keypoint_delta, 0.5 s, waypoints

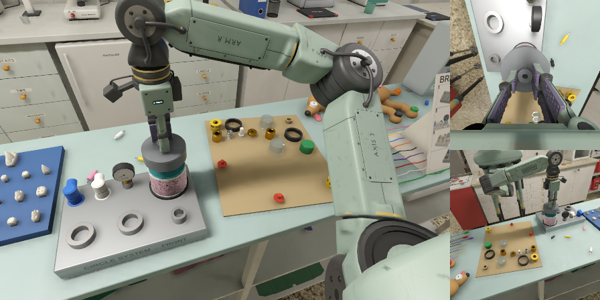R -116 360 401, 0 100 0, -33 0 95, 26. Base. Camera 558, 4 69 72, 100 -5 0

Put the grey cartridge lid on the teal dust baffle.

R500512500498500504501500495 B500500500
